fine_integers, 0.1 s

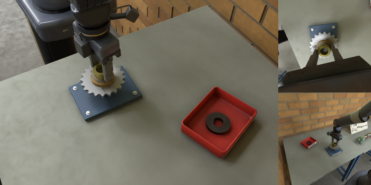R 475 -51 977, -1 0 -100, 99 11 -1, 45. Camera 946 -237 1522, -52 32 -79, 54 84 -2
47499,-5100,97703,-20924,-23323,14,4513

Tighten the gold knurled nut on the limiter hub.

47440,-5130,97757,-14902,-27563,52,4512
